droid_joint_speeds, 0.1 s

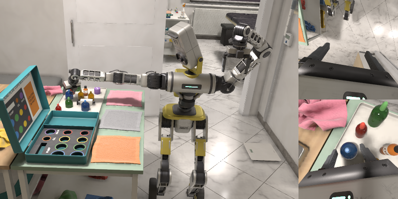R joints 110 132 -87 55 -141 80 61, -177 -817 54, -43 -36 -83, -65 76 0, 70. L joints -13 147 61 86 -30 115 -130, 287 184 441, 0 0 -100, 0 100 0, 110. Torso joints 328. Base. Camera 1758 -276 955, -90 1 -43, -1 100 5

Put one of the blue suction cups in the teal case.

[0.04, 0.00, -0.08, -0.03, 0.00, -0.06, 0.02, 0.37, 0.00, 0.00, 0.00, 0.00, 0.00, 0.00, 0.00, 0.00, 0.000, 0.000, 0.000, 0.00]
